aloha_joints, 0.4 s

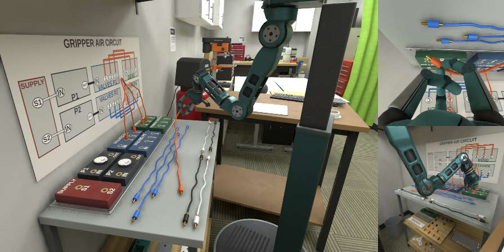R joints 3 13 113 -22 -98 -89, 543 -24 965, 51 28 -82, -4 95 30, 18, tips 0 30 105, 10 6 151, -10 6 150. Torso joints 735. Base. Camera -162 966 1350, 52 -78 -36, -83 -56 0
[0.059, 0.233, 1.979, -0.390, -1.708, -1.559, 0.12, 0.000, 0.030, 0.105, 0.010, 0.006, 0.151, -0.010, 0.006, 0.150, 0.735, 0.000, 0.000, 0.000]

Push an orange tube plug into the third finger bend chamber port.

[0.182, 0.373, 1.768, -0.123, -1.679, -1.240, 0.02, 0.000, 0.029, 0.105, -0.002, 0.000, 0.144, 0.001, 0.000, 0.144, 0.735, 0.000, 0.000, 0.000]
